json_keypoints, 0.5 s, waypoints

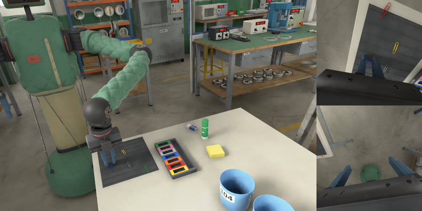R 815 -157 228, 0 0 -100, 0 -100 0, 110. L 962 169 21, 0 0 -100, 1 100 0, 17. Camera 1589 117 539, -82 34 -46, 42 90 -8
{"right": {"points": [815.7, -157.1, 347.7, 815.5, -92.3, 227.7, 815.5, -222.3, 227.8]}, "left": {"points": [962.1, 168.2, 140.6, 962.1, 187.0, 20.7, 961.8, 150.3, 20.5]}}

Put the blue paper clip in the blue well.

{"right": {"points": [815.6, -157.1, 347.8, 815.5, -92.3, 227.7, 815.5, -222.3, 227.9]}, "left": {"points": [962.5, 168.6, 136.9, 964.2, 186.5, 16.9, 961.2, 150.0, 17.0]}}
